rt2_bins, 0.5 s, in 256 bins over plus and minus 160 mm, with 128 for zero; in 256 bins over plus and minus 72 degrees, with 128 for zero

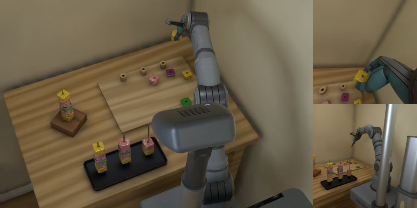R 623 -155 231, 24 29 -93, 77 -64 0, 17, tips 13 19 104, 12 59 105, 6 38 53. Base. Camera -440 434 1368, 56 -27 -79, -41 -91 2

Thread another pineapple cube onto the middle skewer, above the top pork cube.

0 71 190 129 128 128 188 250 128 128 128 128 128 128 128 128 128 128 128 128
